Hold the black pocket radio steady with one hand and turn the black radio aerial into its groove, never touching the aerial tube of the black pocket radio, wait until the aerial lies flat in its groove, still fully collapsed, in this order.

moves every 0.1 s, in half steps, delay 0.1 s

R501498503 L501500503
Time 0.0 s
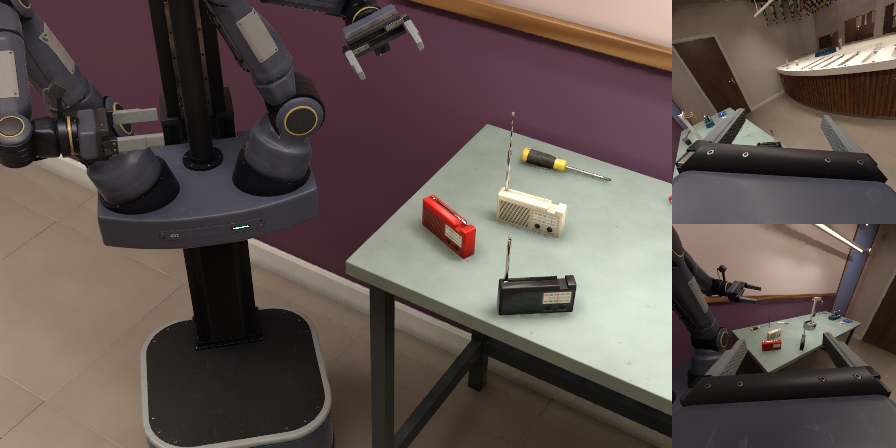C538 R420722601597507524525481405110e345692659 L519727658527507404409536478110e440692682

R501504503 L501504503
R501514503e500516500 L499514502e500516500
R499530502e500532500 L499530502e498534499
R499542502e500544500 L500544500e500544500
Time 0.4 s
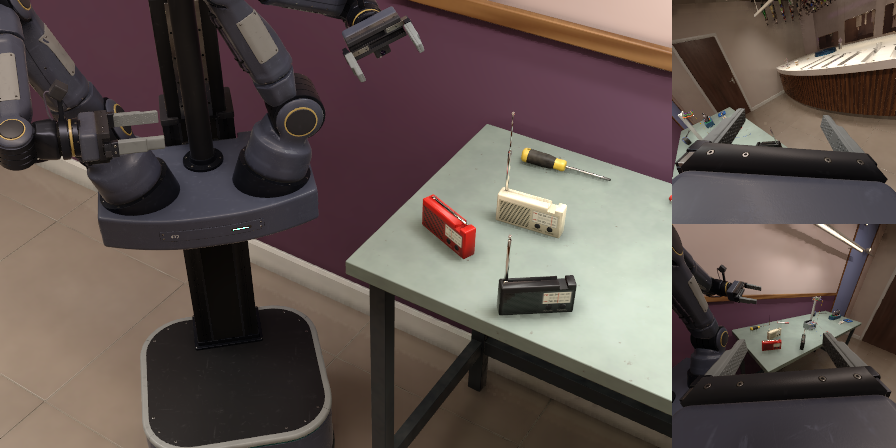C538 R421725602597507524525481405110e345692659 L519729658526507404409536478110e440693682

R500552500e500544496 L502552501e506542502
R502554501e500544496 L501554503e506542502
R501546503e501542498 L501544503e502542501
R501540503e499542502 L499540502e500542500
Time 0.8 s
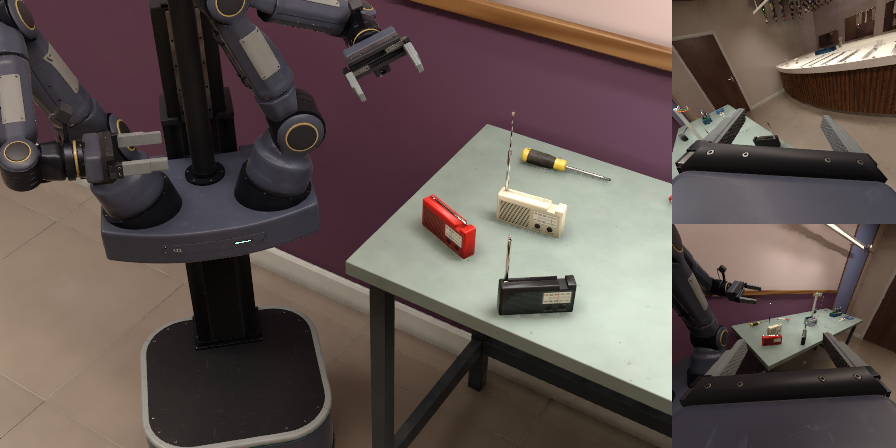C538 R421735601597507524525481405110e345702658 L519740658527507404409536478110e441702682

R499538502e499542502 L499540502e498542499
R499540502e500542500 L501542503e500542500
R499538502e502542501 L501540503e500542500
R501540503e500542500 L501540503e500544500
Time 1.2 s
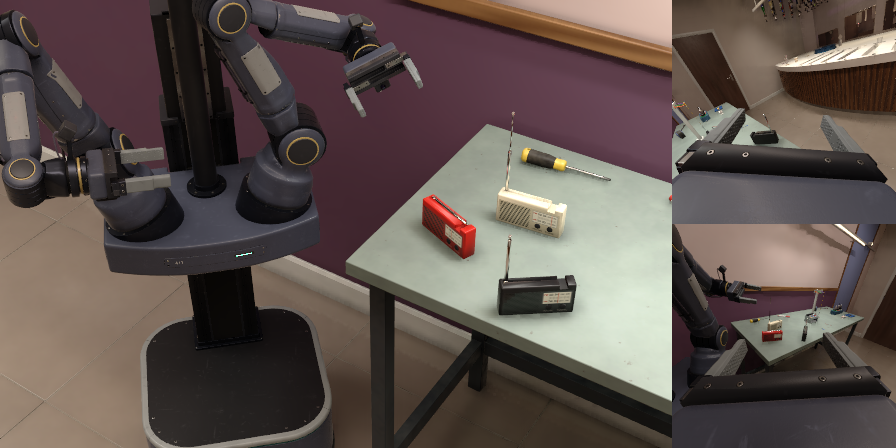C538 R420745601597507524525481405110e345713658 L519749658527507404409536478110e441713682

R501540503e500544500 L499540502e498544499
R501536503e499542502 L500536500e496544498
R500524500e500538504 L500524500e494540498
R500508500 L501508503
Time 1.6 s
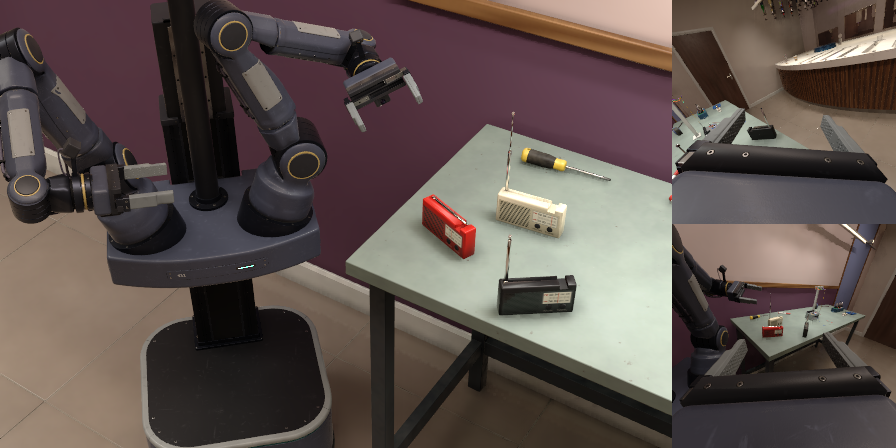C538 R420752601597507524525481405110e345721659 L519756658527507404409536478110e440722682

hold
hold
hold
hold
R509504499498504506460 L503502493502502501460
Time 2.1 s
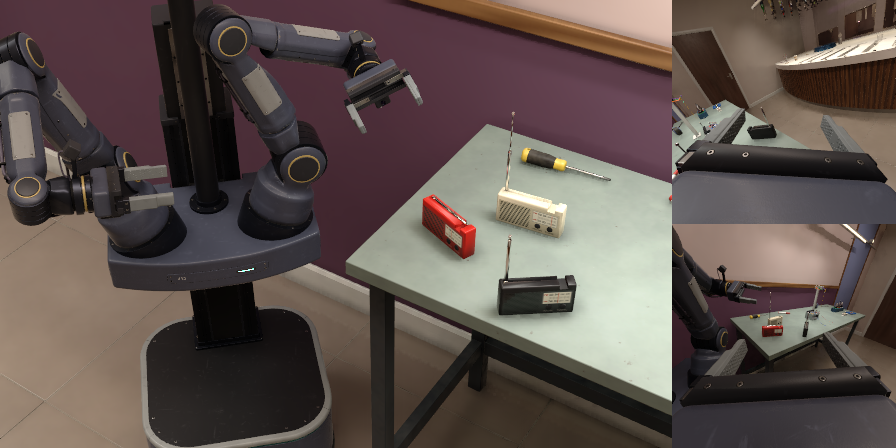C538 R420752601597507524525481405110e345722659 L519757658527507404409536478110e440722682

R519506497497508512460 L509504484503502499460
R531510494497512518460 L514508473505504498460
R539514491495516522500 L518510469507504499500
R550518489493520525465 L522510459507506499460
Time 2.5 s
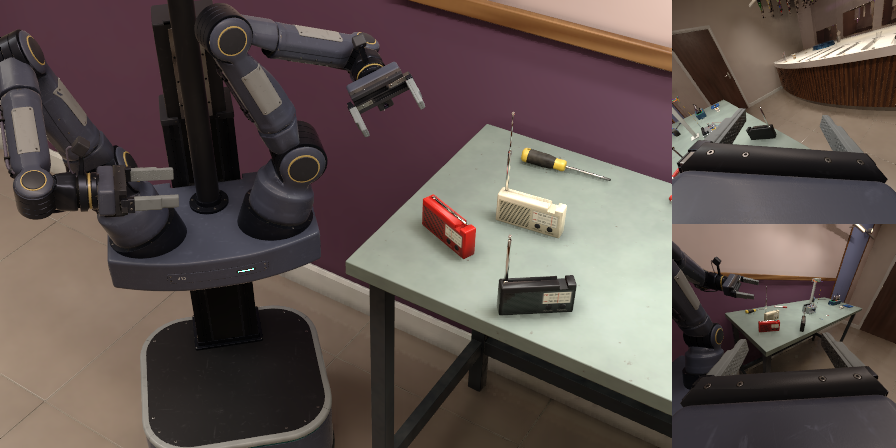C538 R424754600597514519522481404099e345721660 L521757655525509404409537480101e441722682

R558522486493522527500 L524510454508506497460e521494502
R567526485494524530500 L527512446511508496460e525492502
R574530484494524530500 L529514443511506496460e529490504
R585532484493524527500 L531514439509506495460e531490509
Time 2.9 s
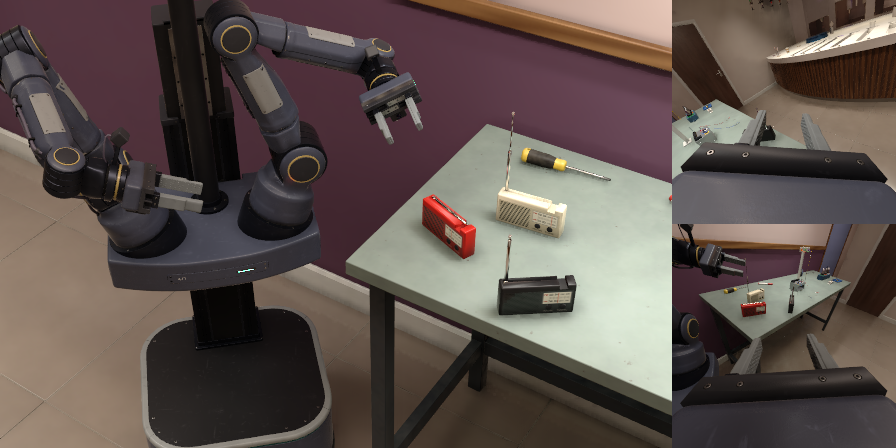C538 R438759597593536502510479403064e346721662 L527760643520516403409540488036e446720684

R594536484493524525500 L534514436509506493471e537488510
R600538486495522522500 L534512436509506493500e542490509
R601538489495518515500 L532512440509506493500e543490507
R600540491497516512500 L529512443508504492500e543492507
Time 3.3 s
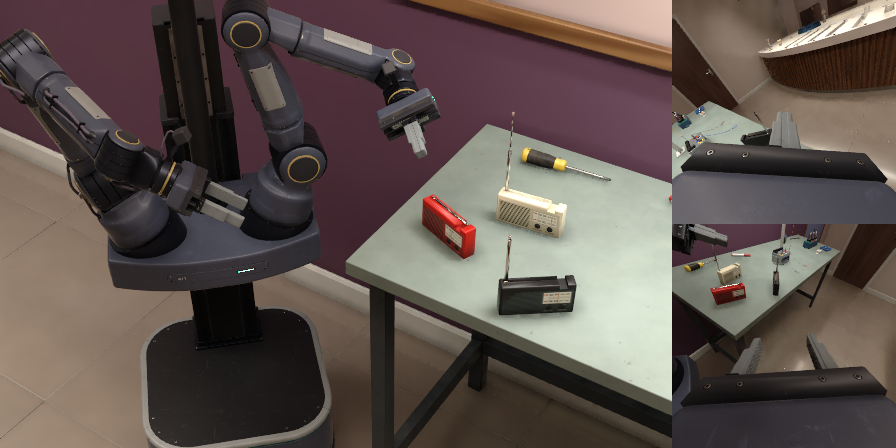C538 R457767594585551486498476403064e354720654 L534763630516522404410544495000e455718686

R599540493499514508500 L530510445507504490500e541492507
R601542493500510504500 L527508446506502492500
R600542495502508501500 L528508451504502491500
R600542495502506496500 L524508454504502491500
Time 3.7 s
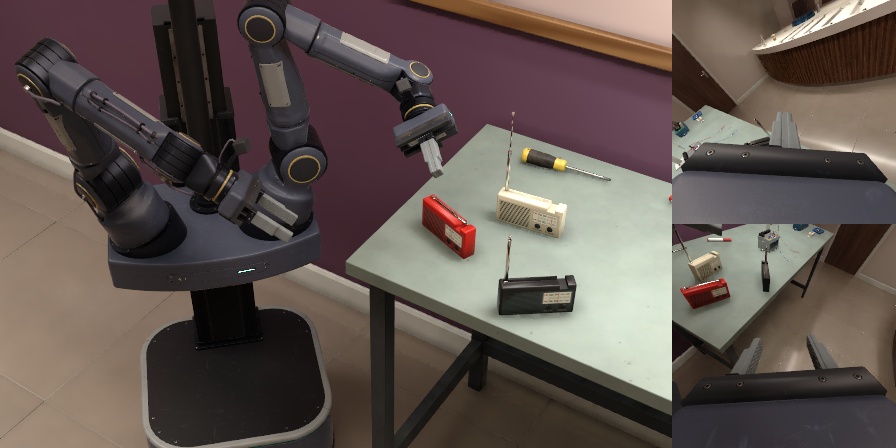C538 R475774593581555479492475403064e365721647 L539765619515525404413549500000e461716687

R601542498502504494500 L525508456504500491500
R598542499503502493500 L523506458504500491500
R598542501506502492500 L522504459502500490500e538500503
R598542501507500488500 L521504461502500490500e538500503
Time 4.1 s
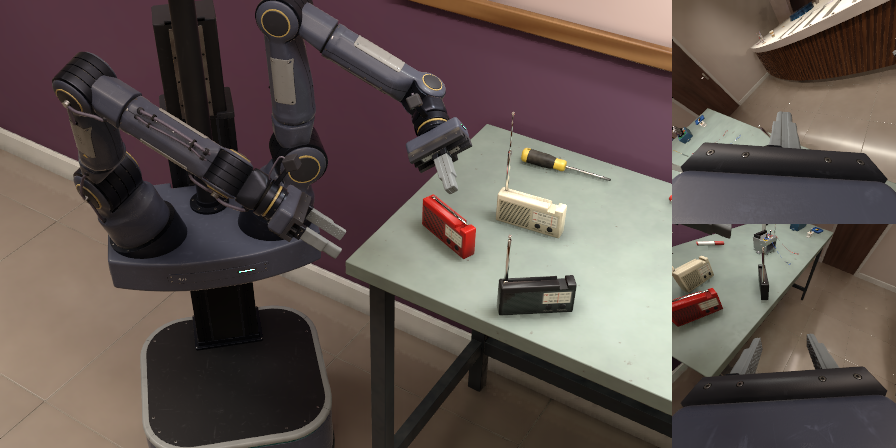C538 R496783592582553478489477403064e383724639 L545767609515527405416554502000e470716690

R600544500506498485500 L521504461502498490500
R598542501507496483500 L518502462502498490500
R599542503507496483500 L518502464501498492500
R595542502508494482500 L517502466502498490500
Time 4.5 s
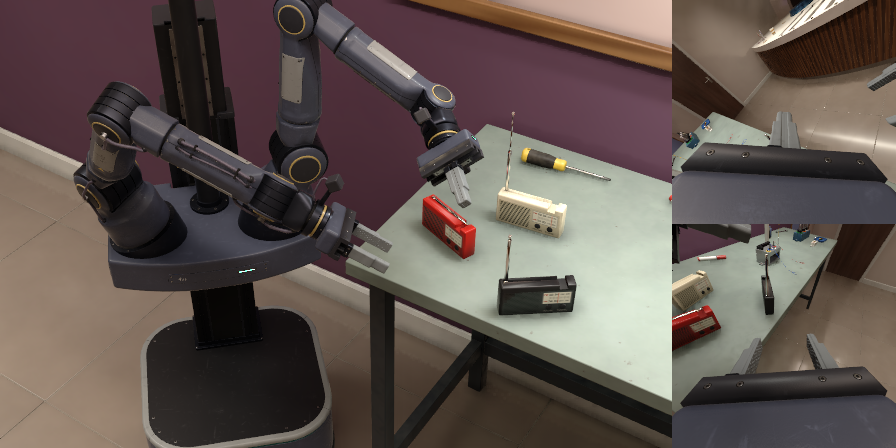C538 R518792593587546482488483402064e398735628 L550769601518528406420560503000e479716691

R599542503509492480500 L517502466500498489500
R595542502510492478500 L516502468500498489500
R596542504510492476500 L515502470499496491500
R584536503511492479500 L514502473499496491500
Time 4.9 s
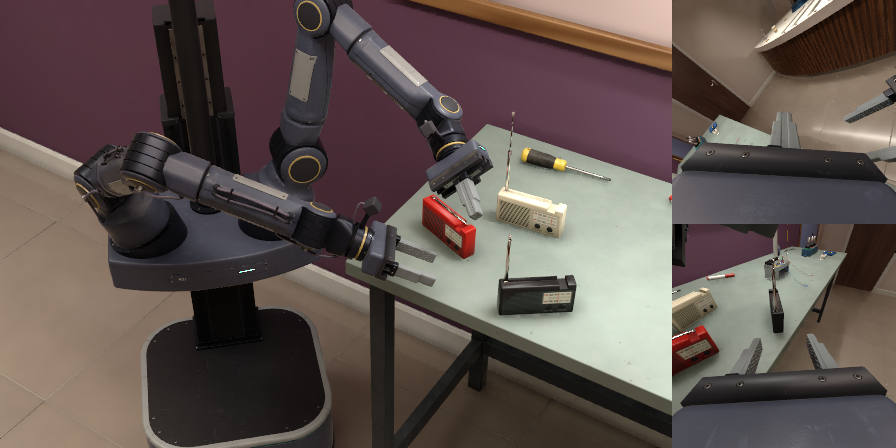C538 R539800594593535489491491401064e411754616 L554769593521527406424565502000e489718694

R569530501511492481500 L510500478
R552522501507494483500 L508498486501498494500
R537518501505496489500 L505498489
R519508502503498493500
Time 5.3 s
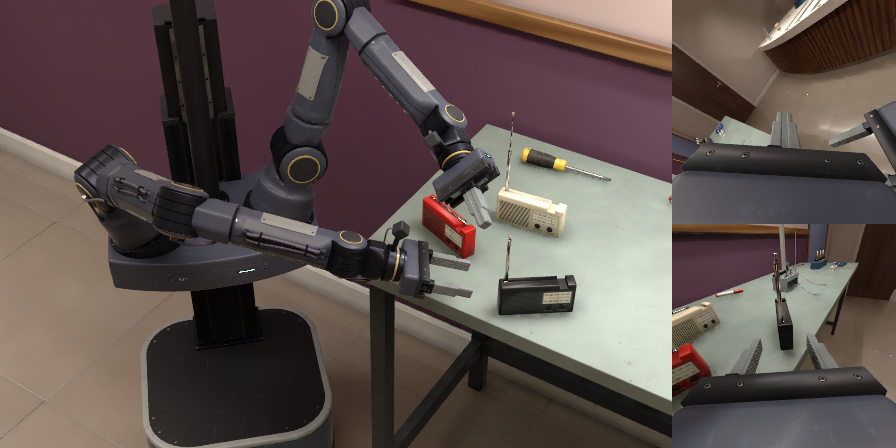C538 R554807594597524496496499400064e422776611 L557770588524527407428569501000e496720696

R506502502
hold
R497498501498500499500
hold
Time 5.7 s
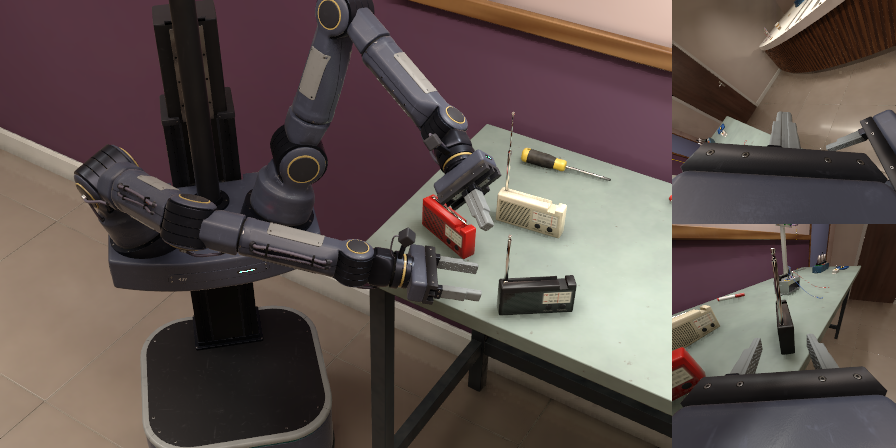C538 R557808594598521497497500400064e424781611 L558770587524526407428570501000e498720696

hold
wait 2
R495496502 L497496503
hold
L497496503
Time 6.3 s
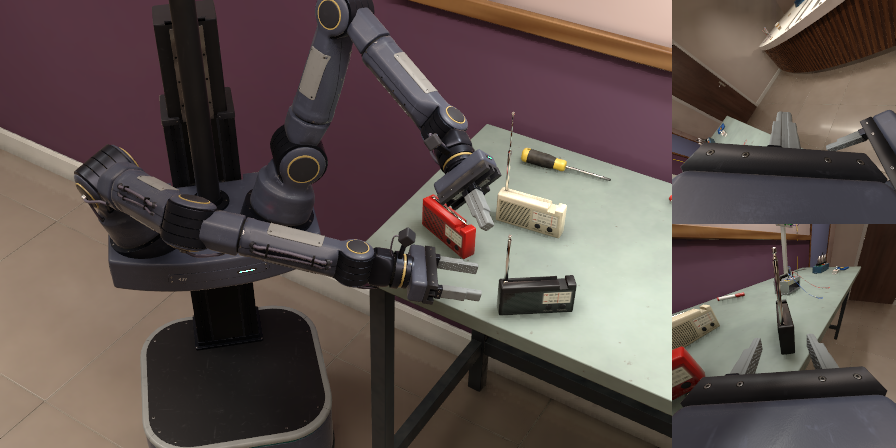C538 R557808594598521497497500400064e424781611 L558770587524526407428570501000e498720696

hold
hold
R508504501 L498500504
R522510501501500498500 L500502504499500497500
R533516499 L505506504
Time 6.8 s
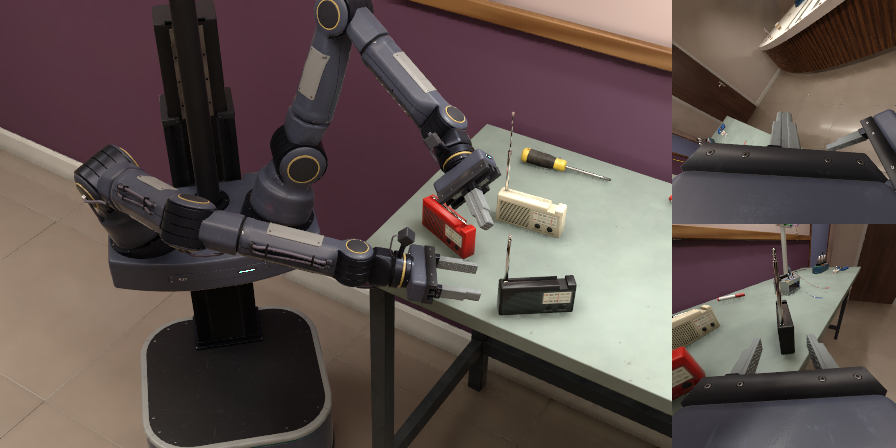C538 R557809594598521497497500400064e424781611 L558770588525526407428570501000e497720696

R539514495499502497500 L507508505
R543512497 L507508505
R542510499501502498480 L507508505
R533508499 L505508504
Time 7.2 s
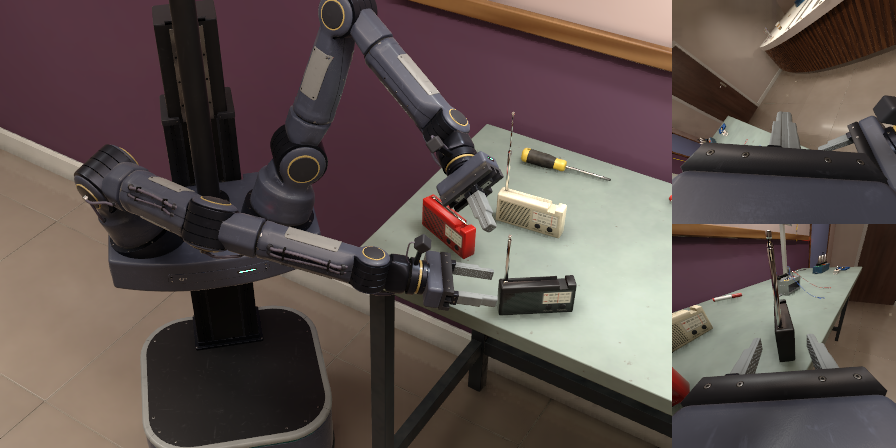C538 R565812593598520496496500400064e434788619 L559772588525526407429570501000e500721697

R522504501500500500460 L505508504
R508498501498500499460 L502506505501500498500
R501496503498500499460 L502504505
R496496500500502500469
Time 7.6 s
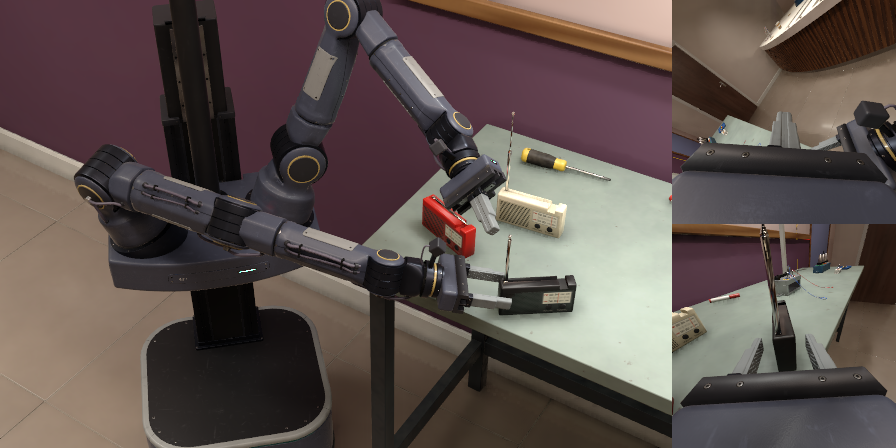C538 R571813593598520497496500400053e442796628 L561774589525526407429571501000e502722697

L499498502
R497500503500500500500
hold
R497500501500500500492
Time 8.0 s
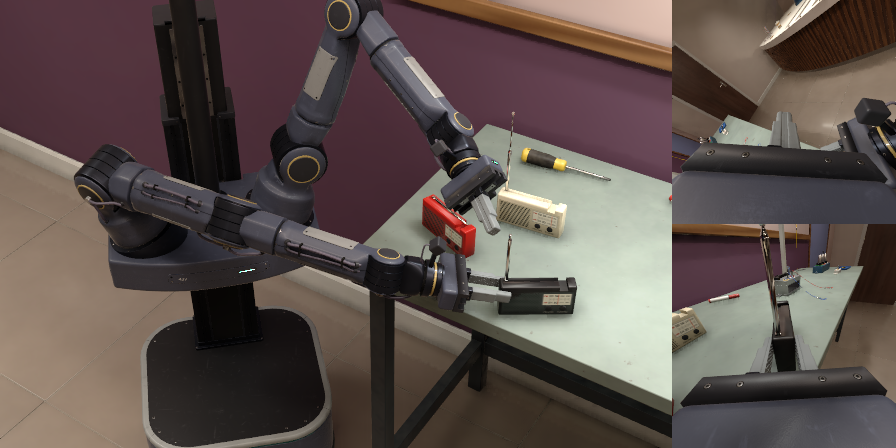C538 R571813593598520496496500400030e442795628 L561774589525526407429571501000e502722697

hold
hold
L505510509494500498500
L512520514490498498500
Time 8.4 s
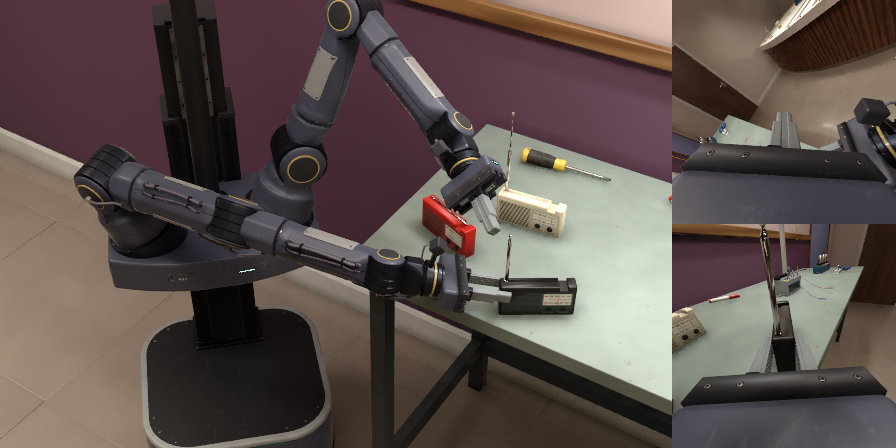C538 R571813593598519496496500400030e443796629 L561774589525526407429571501000e502722697

R497500503 L521526516488498497500
L527524514488498497500e554528517
L533516510489496504500e552528516
L537506505492494514500
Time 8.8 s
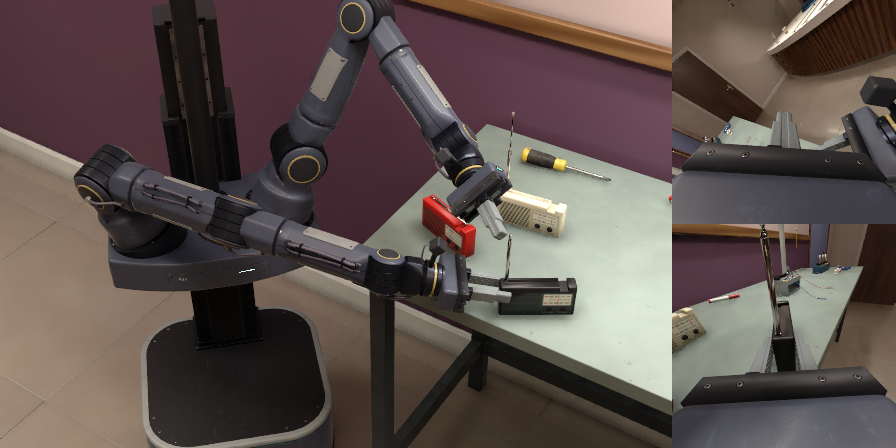C538 R571813593598519496496500400030e442796629 L565779591526519405431572495000e510725699

L541500500490490522500
L548504501489486530500
L550506500489484535500
L550510500492482534500
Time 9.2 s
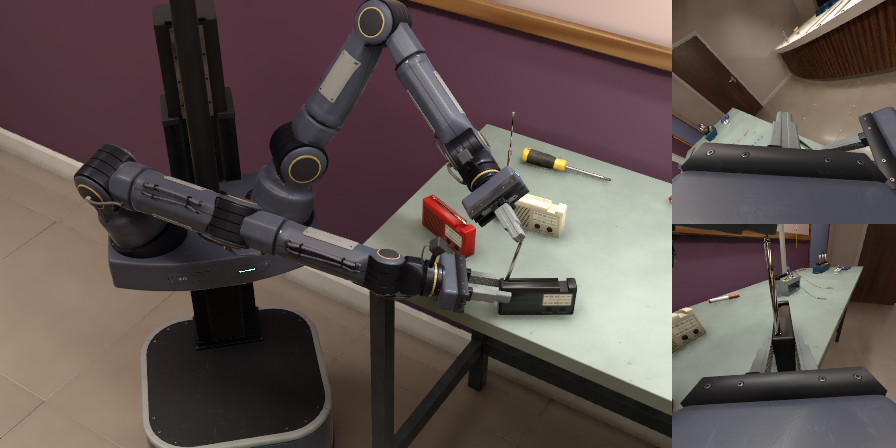C538 R571813593598519496496500400030e442795629 L574781592530516406422560485000e518730701

L546516500493482532500
L546522500494482534500
L541526500494480534500
L539530500496480533500
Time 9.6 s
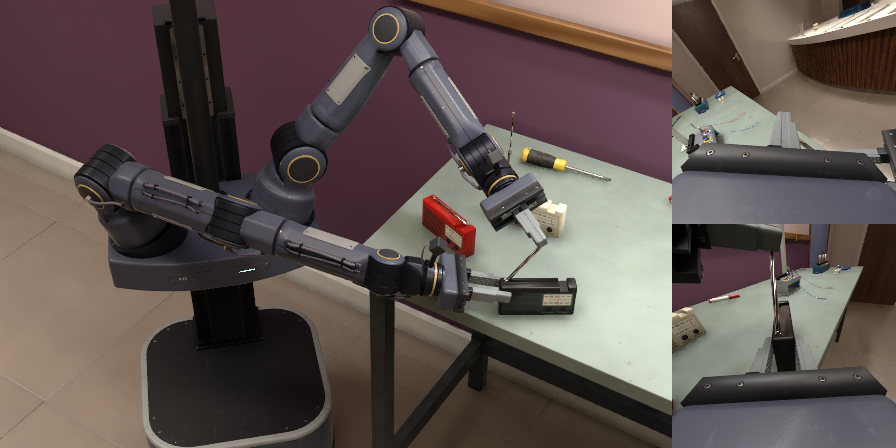C538 R571813593598520496496500400030e442795629 L585785591538519409412538472000e524735702

L533534499499480532500
L532536503499480532500
L523538503501480533500
L520542504503478534500
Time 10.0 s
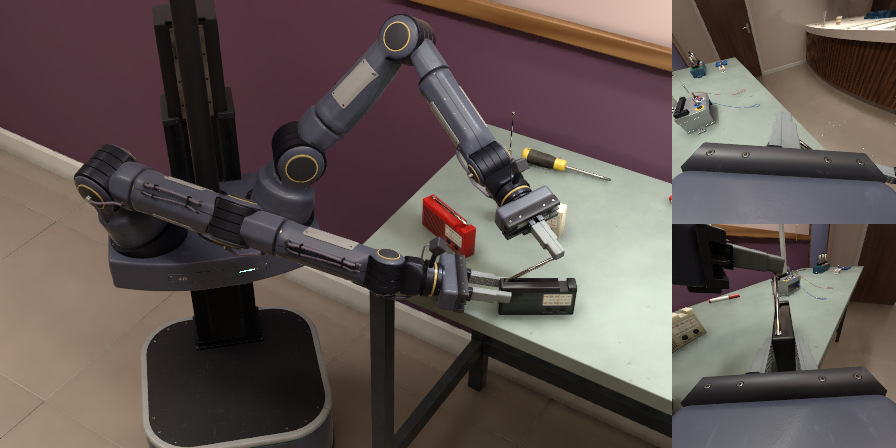C538 R571813593598520496496500400030e442795628 L593792591545527415411516458000e529739700

L513540501504480530500
L508540501504482530500
L506534502504484526500
L501528503505488519500
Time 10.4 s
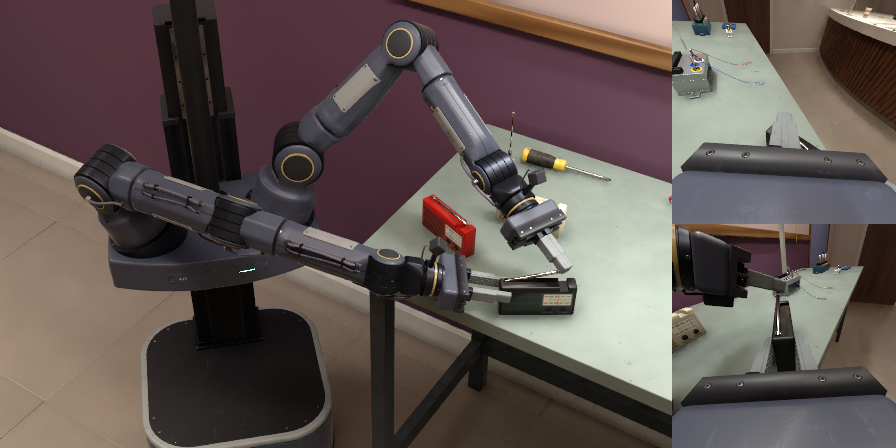C538 R571813593598520496496500400030e442795629 L596801591549540422416497446000e530740695

L499518502503492512500
L499514502503494508500
hold
L497500501
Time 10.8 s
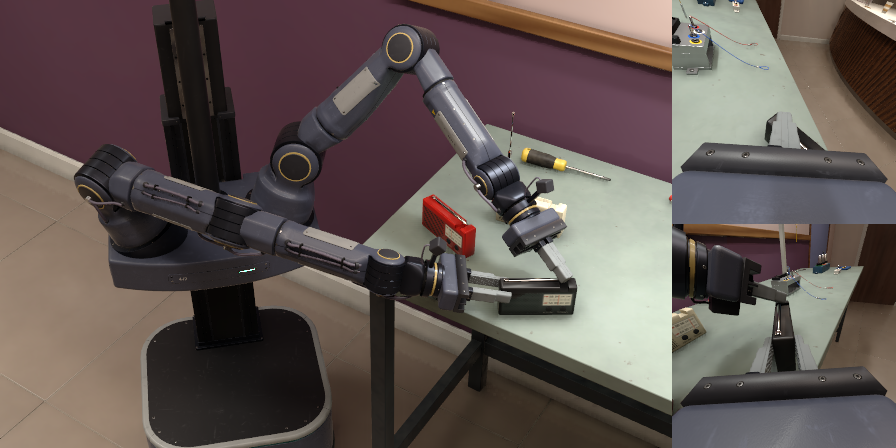C538 R571813593598520496496500400030e442795629 L597806591549547426421489440000e530739691

hold
hold
L499486502
R497500503500500500534 L499468502
L496438509
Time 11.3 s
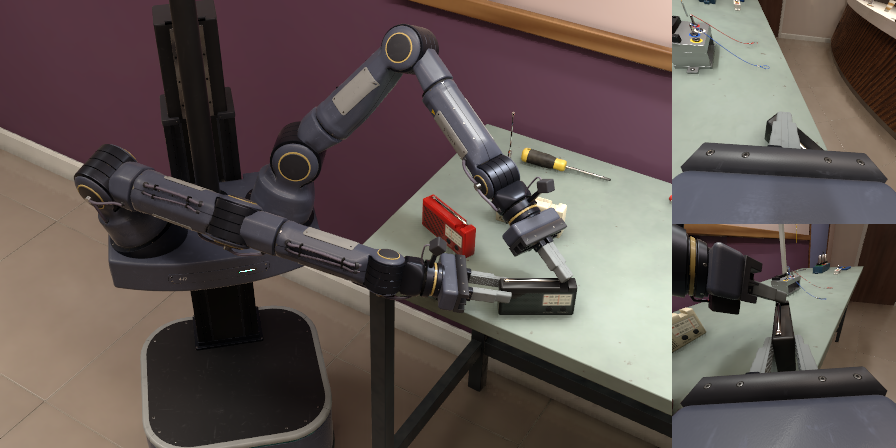C538 R571813593598519496496500400030e442795629 L597805591549547427421489440000e529739691

L490416518
L484408526
R493494501 L481412529500500500540
R484492502 L483432525500502500540
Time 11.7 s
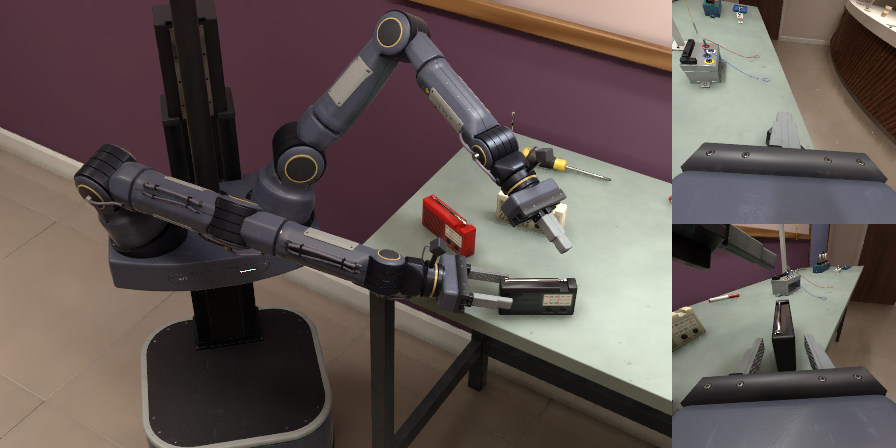C538 R571814593598520496496500400064e442796629 L595789595549547427421489440000e526736699

R469488502 L487448520500502500540e492498534
R448478504 L491474511500500500540e500504520
R430466505 L495488507500500500534e503504508
R425456507 Le504504502
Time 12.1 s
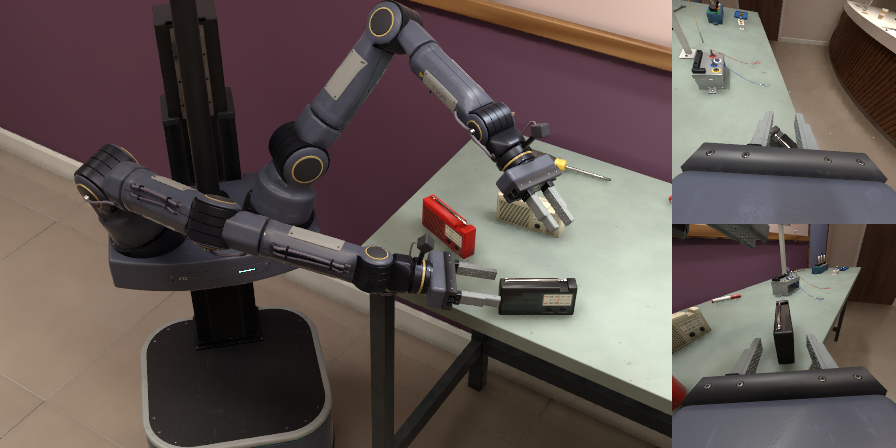C538 R564811593598519496495500400064e434788619 L593780598549548427421489440037e522734706

R431452507
R447458507
R463466504
R481480503
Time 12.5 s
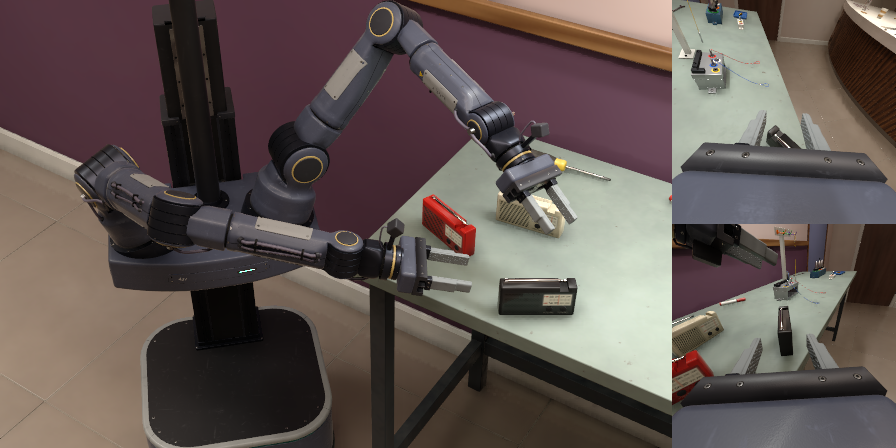C538 R551802594598519496496500400064e418777608 L593780598549548427421489440050e523735706

hold
hold
R497498501
hold
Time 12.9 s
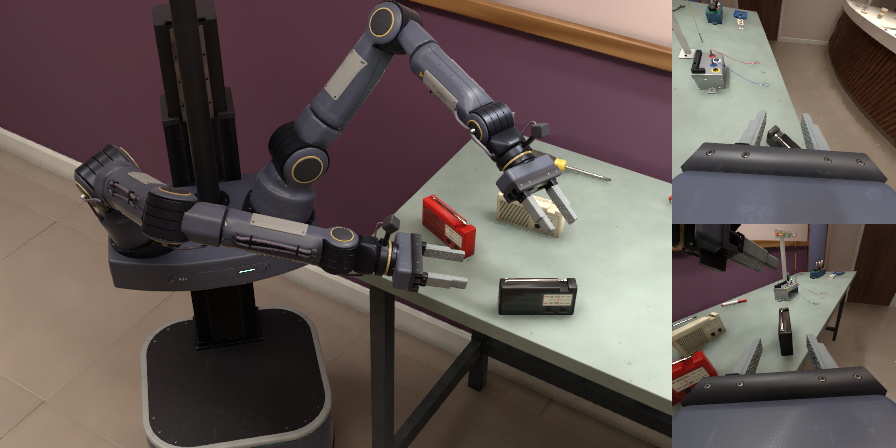C538 R550801594598520496496500400064e416774608 L593780598549548427421489440050e523735706

hold
hold
hold
hold
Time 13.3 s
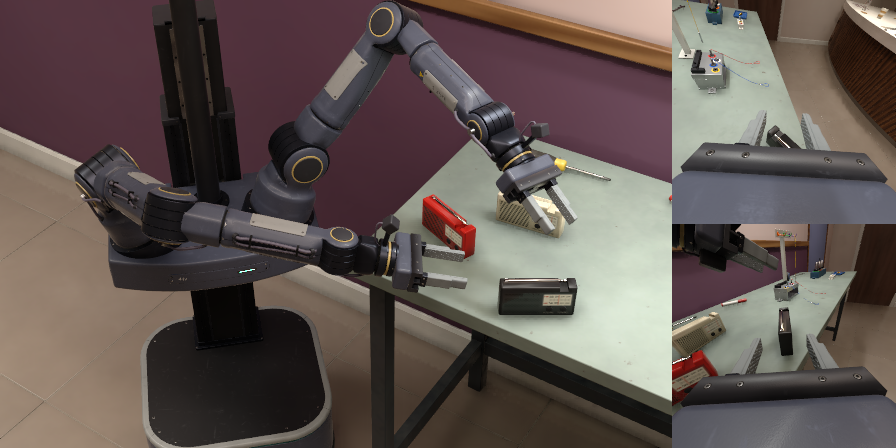C538 R550801594598520496496500400064e416774608 L593780598549548427421489440050e523735706

hold
hold
hold
hold
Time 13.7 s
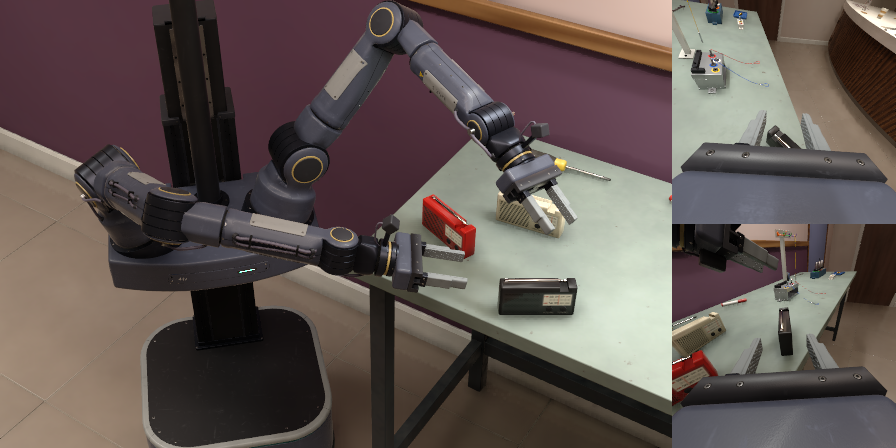C538 R550801594598520496496500400064e416774608 L593780598549548427421489440050e523735706

hold
hold
hold
hold
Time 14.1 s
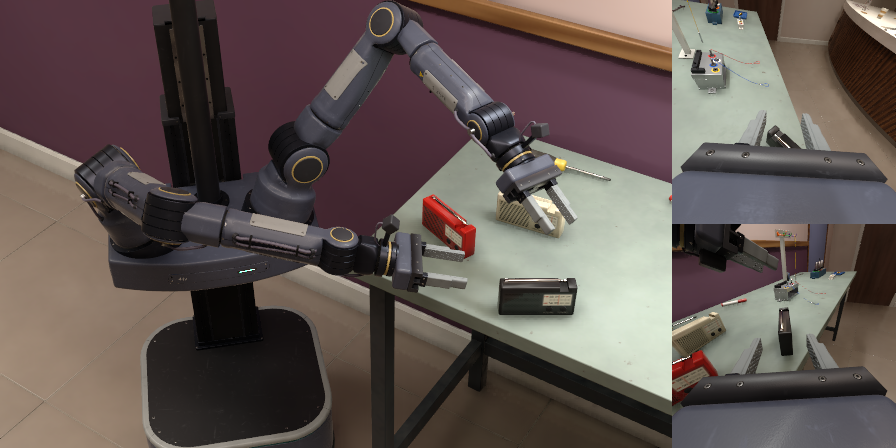C538 R550801594598520496496500400064e416774608 L593780598549548427421489440050e523735706

done
